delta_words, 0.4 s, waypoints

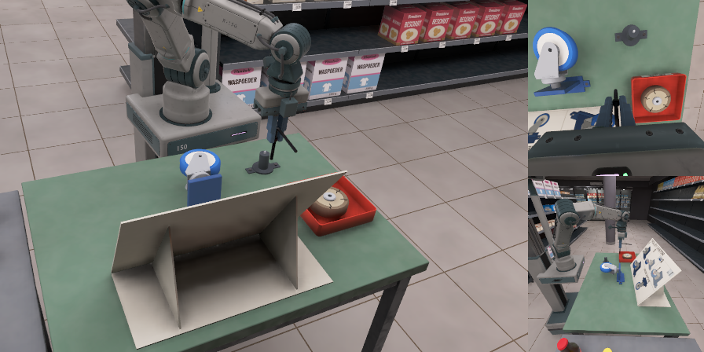R 87 579 969, -2 100 3, 89 0 45, 11. Base. Camera 773, 6 58 81, 99 -10 0

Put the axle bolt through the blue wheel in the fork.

R left 162 down 11 away 19 tipnear 1 tipright 1 close 11 B500500500
